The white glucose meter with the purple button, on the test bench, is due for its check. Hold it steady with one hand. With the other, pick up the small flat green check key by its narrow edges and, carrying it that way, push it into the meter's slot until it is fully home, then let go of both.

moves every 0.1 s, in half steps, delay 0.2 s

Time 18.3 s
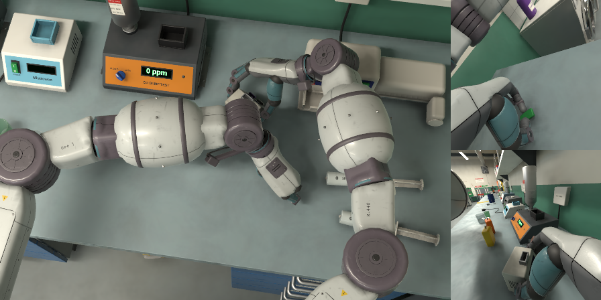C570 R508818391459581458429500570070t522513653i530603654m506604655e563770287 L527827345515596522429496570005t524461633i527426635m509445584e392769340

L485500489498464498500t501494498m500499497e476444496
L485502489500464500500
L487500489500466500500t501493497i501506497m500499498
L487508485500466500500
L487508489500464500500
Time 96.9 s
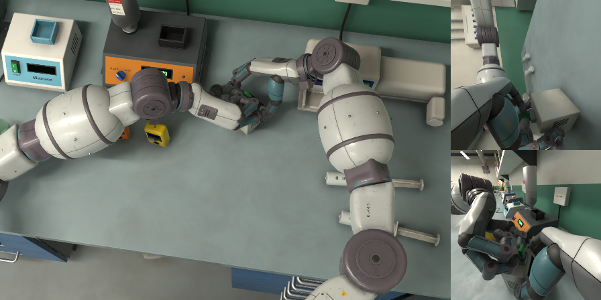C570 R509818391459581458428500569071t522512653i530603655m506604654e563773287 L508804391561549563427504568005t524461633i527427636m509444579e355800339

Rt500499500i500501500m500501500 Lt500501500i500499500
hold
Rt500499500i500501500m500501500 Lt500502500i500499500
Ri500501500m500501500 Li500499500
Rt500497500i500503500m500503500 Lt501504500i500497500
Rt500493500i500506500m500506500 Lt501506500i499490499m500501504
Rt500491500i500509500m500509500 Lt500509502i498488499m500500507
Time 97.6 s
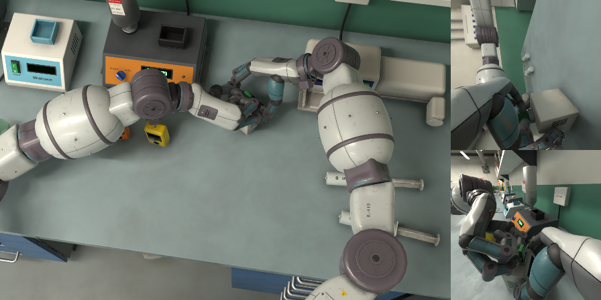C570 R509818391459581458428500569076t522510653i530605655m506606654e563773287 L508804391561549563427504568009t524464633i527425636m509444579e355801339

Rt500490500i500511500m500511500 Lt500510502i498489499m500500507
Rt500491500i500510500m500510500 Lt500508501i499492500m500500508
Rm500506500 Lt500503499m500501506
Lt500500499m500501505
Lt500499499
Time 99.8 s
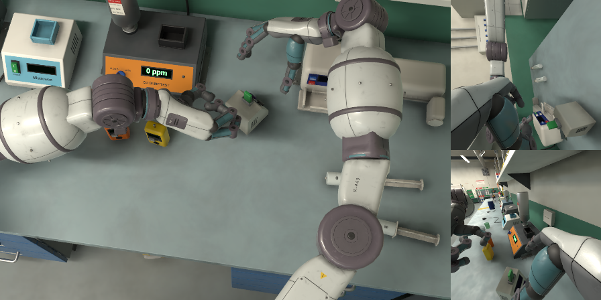C570 R518789400459581458428500570105t521495653i530621655m506621655e551761298 L494781376561549563427504568027t524475633i525409635m509446593e339787337

L500500500
hold
hold
hold
hold
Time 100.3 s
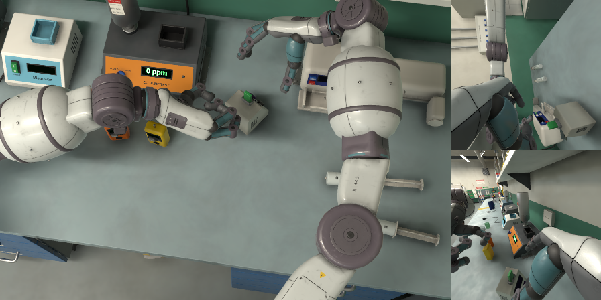C570 R518789400459581458428500570105t521495653i530621655m506621655e551761297 L494781376561549563427504568027t524475633i525409635m509446593e339787337

hold
hold
hold
hold
hold
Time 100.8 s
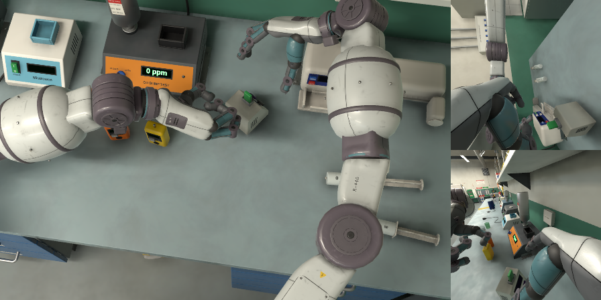C570 R518789400459581458428500570105t521495653i530621655m506621655e551761297 L494781377561549563427504568027t524475633i525409635m509446593e339787337

hold
hold
hold
hold
hold
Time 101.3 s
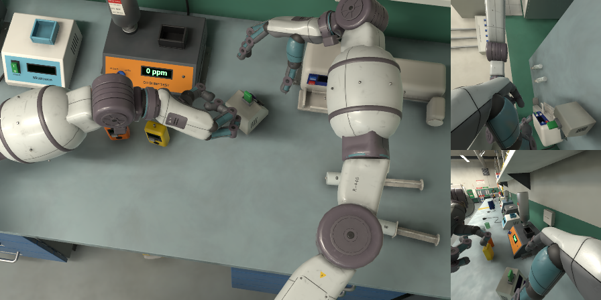C570 R518789400459581458428500570105t521495653i530621655m506621655e551761297 L494781377561549563427504568027t524475633i525409635m509446593e339787337

done
